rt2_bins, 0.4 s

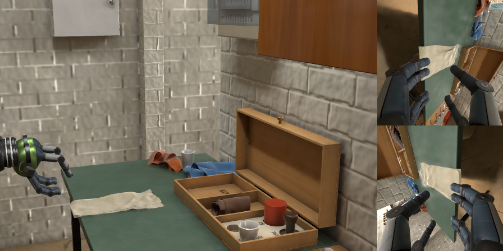R 401 -7 107, 76 4 -65, -65 0 -76, 40, tips 0 -29 145, 12 28 147, -12 28 147. L 402 86 106, 76 -3 -65, 65 0 76, 39, tips 0 29 145, 12 -27 146, -12 -28 146. Base. Camera 263 -1403 586, 35 91 -23, 93 -36 0

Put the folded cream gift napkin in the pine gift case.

0 129 125 104 128 124 128 196 128 133 127 128 125 127 128 124 127 129 125 105 128 124 128 192 128 123 127 128 131 128 128 132 128 128 128 128
